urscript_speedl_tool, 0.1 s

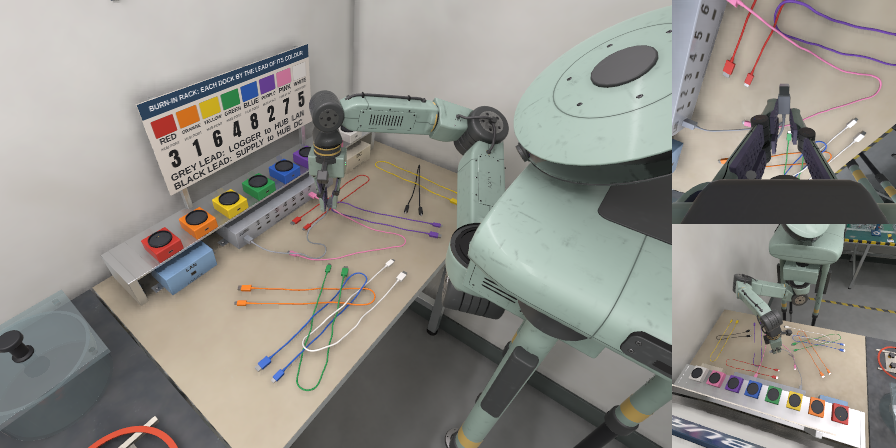R -22 606 755, 1 100 0, 99 -1 -15, 14. Base. Camera 1582, 0 67 74, 100 1 0

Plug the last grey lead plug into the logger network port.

speedl(in_tool([-0.121, -0.124, -0.028, -0.01, 0.04, -0.63]), a=5)
rq_move(240)
set_base([0.000, 0.000, 0.00])
